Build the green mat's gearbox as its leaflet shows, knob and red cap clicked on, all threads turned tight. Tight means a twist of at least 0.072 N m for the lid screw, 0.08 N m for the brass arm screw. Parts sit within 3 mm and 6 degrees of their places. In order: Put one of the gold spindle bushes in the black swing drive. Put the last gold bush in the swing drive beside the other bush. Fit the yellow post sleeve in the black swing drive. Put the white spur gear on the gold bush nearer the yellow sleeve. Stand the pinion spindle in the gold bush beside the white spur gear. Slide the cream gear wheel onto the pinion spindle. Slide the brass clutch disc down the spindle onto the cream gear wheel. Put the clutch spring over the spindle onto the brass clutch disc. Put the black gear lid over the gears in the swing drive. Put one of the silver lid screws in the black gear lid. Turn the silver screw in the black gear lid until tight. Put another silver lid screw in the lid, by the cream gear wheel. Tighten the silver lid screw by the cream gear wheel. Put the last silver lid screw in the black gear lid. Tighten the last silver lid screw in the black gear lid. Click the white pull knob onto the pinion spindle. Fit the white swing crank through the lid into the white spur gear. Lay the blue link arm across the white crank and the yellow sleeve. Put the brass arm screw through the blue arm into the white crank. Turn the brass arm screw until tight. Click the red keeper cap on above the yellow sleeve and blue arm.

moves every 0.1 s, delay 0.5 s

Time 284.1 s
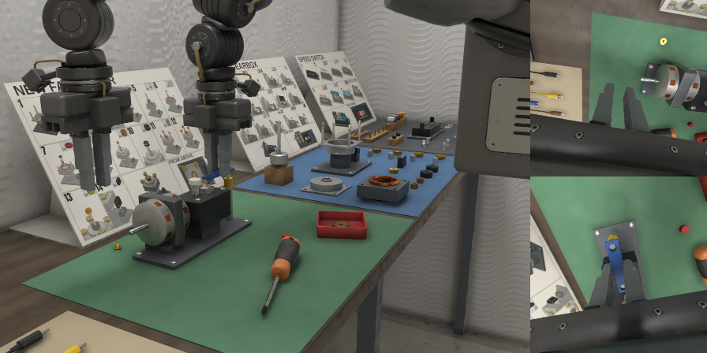C515 R481560478500600500586500449015e529467509 L443550428500600500558500581015e462463373

R500502500
hold
R501502500
R501502500
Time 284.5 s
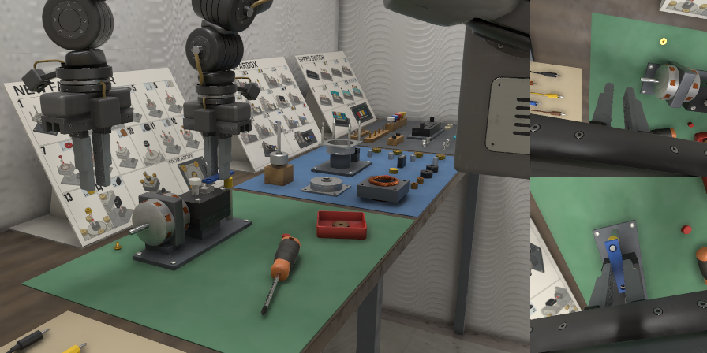C515 R481562478500600500586500450015e529468509 L443550428500600500558500581015e462463373

R501503500
hold
R500501500
hold
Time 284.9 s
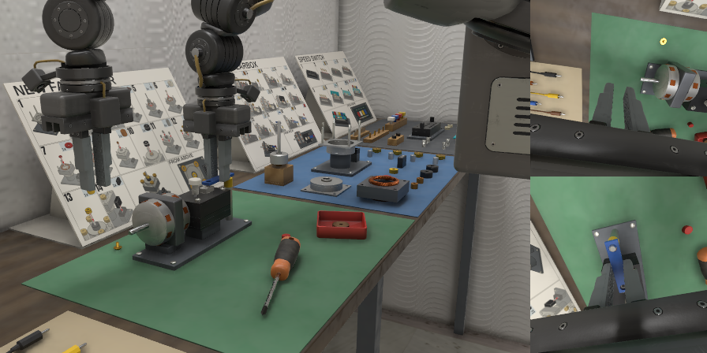C515 R481562478500600500586500450015e528469509 L443550428500600500558500581015e462463373

hold
R500500500500500500510
R500500500500500500508
hold
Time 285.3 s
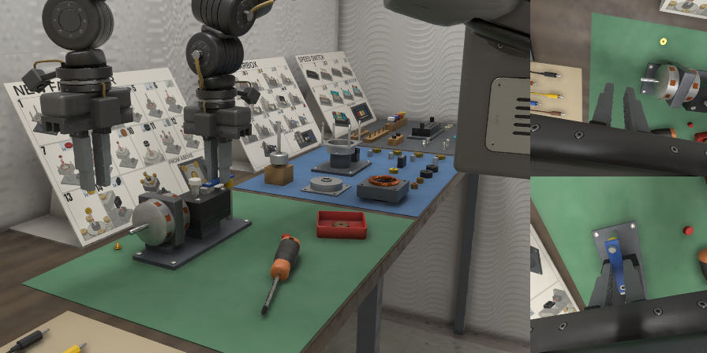C515 R481563478500600500586500450015e528470509 L443550428500600500558500581015e462463373

hold
hold
hold
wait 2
R502489498493499504495 L500499506
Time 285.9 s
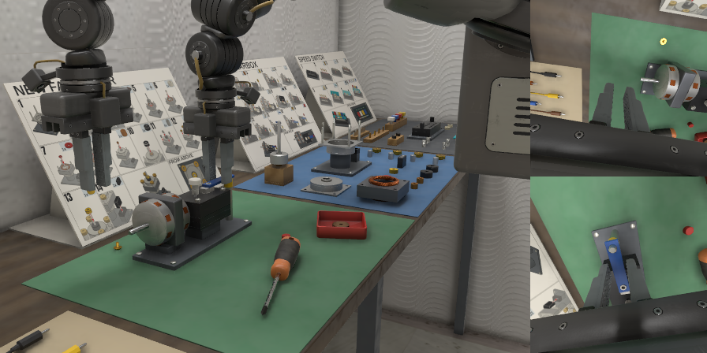C515 R481563478500600500586500450023e528470509 L443550428500600500558500581015e462463373

R504479497486498508500 L499501513
R507471496475497513500 L498514526
R510472495468496517500 L498528536
R510472495464496520500e560528582 L497539541
R510471494463496521500e564537574 L496541542
R510468493463496522500e564545561 L496539538
R511467493463497522500e562551549 L497535534
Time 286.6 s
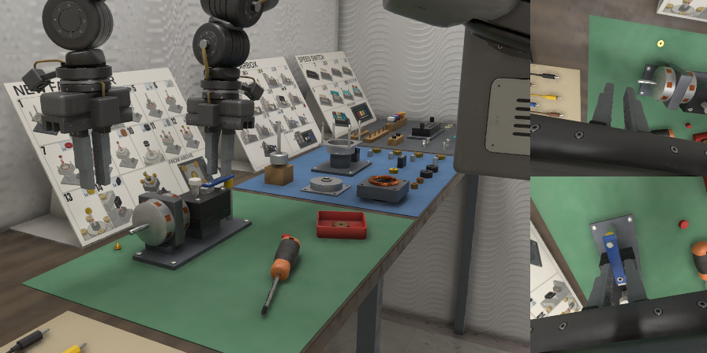C515 R481559477494599489587500451018e532469516 L442551431500600500558500581015e463463375

R512466494463497523500 L498526525
R513466497463498523500 L499516517
R513467498464498523500 L498508508
R512468499466499521500 L499503503
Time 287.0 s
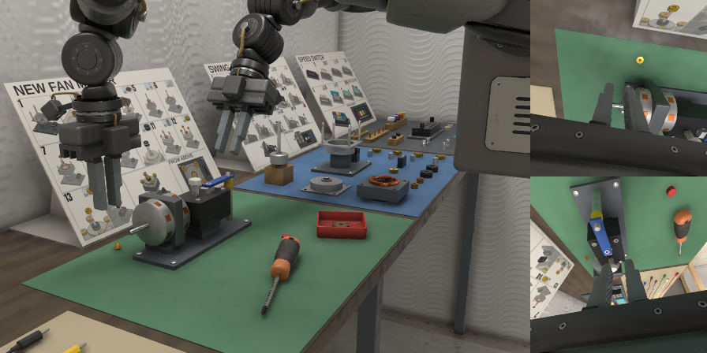C515 R485548475472580448589502455018e552477544 L441565446501600500558500582015e465473391

R509475500474499517500
R507483501482500512500
R503491501490500507500
hold
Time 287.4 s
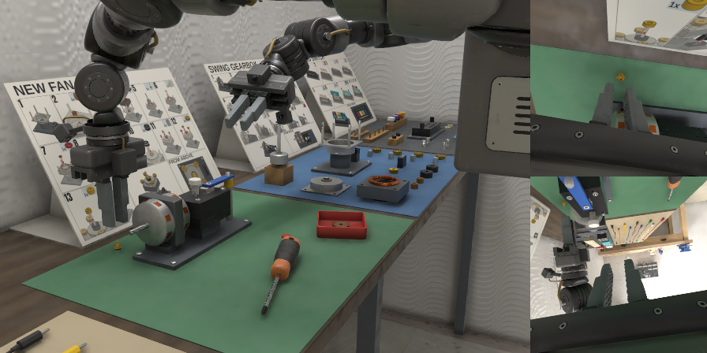C515 R489535473456538418589508456018e573496559 L441574455500600500558500581015e470482404

R500499499
hold
hold
hold
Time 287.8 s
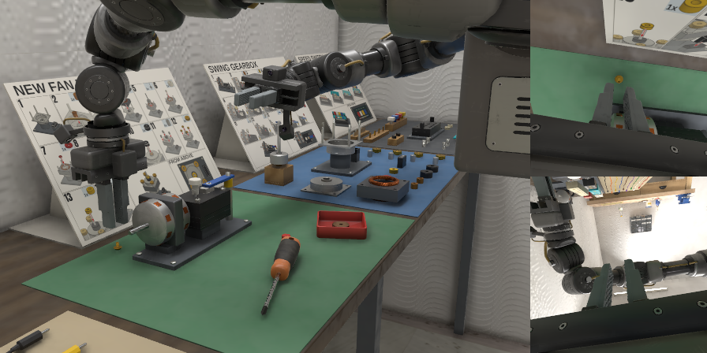C515 R493527473453503412588513453018e584512560 L440574455500600500558500581015e470483405

L500511500
L500522501
R500500500 L500527500
L499520501
L499511500
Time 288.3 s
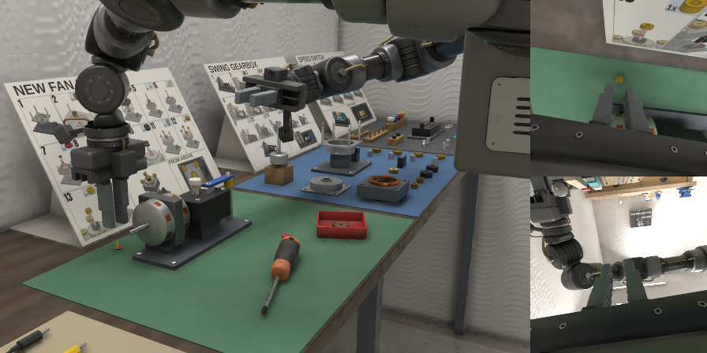C515 R493526473453500412587513453018e585514560 L440574455500600500558500581015e470483405

hold
hold
hold
L500500499500500500485
